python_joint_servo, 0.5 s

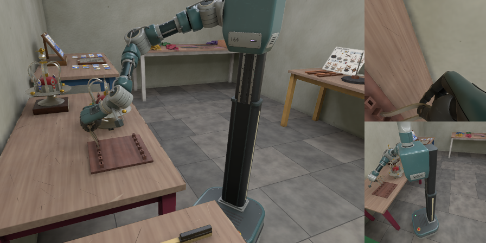R joints 54 54 -90 80 18 -77 75, 525 -458 856, -24 -53 -82, 85 -52 9, 0, tips 16 39 124, 17 55 126, 7 44 69, -10 40 62, -21 40 56. Torso joints 818. Base. Camera 1093 364 1308, -77 -49 -40, -55 84 3
arm.servo_j([0.946, 0.943, -1.579, 1.393, 0.310, -1.342, 1.308])
arm.gripper.move(0.000)
arm.move_thumb(0.016, 0.039, 0.124)
arm.move_index(0.017, 0.055, 0.126)
arm.move_middle(0.007, 0.044, 0.069)
arm.move_ring(-0.010, 0.040, 0.062)
arm.move_little(-0.021, 0.040, 0.056)
torso.move(0.818)
base.move(0.000, 0.000, 0.000)

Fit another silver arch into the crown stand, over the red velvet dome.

arm.servo_j([1.015, 1.000, -1.592, 1.491, 0.350, -1.396, 1.275])
arm.move_thumb(0.016, 0.050, 0.121)
arm.move_index(0.018, 0.044, 0.122)
arm.move_middle(0.007, 0.044, 0.065)
arm.move_ring(-0.010, 0.041, 0.058)
arm.move_little(-0.021, 0.041, 0.053)
